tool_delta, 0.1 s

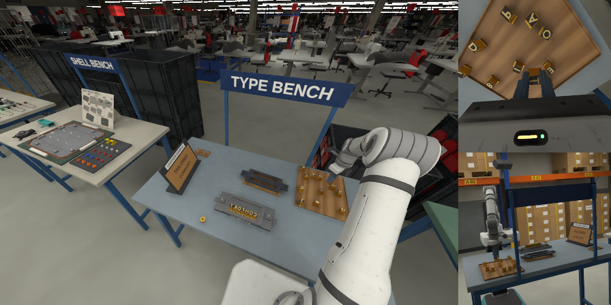R 544 656 513, 0 100 0, 89 0 45, 19. Base. Head 23 42. Camera 753, 0 67 74, 100 0 0

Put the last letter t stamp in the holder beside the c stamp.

R511434500500500487481
